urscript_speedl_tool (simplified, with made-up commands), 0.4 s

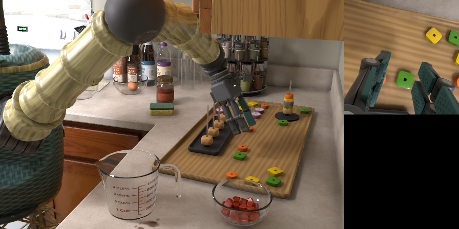R 213 466 1143, 44 87 -25, -50 0 -87, 43. Base. Camera 1490, 0 36 93, 100 0 0

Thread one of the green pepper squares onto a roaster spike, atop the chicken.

speedl(in_tool([-0.002, 0.045, 0.065, -0.02, 0.01, 0.02]), a=5)
rq_move(158)
set_base([0.000, 0.000, 0.000])
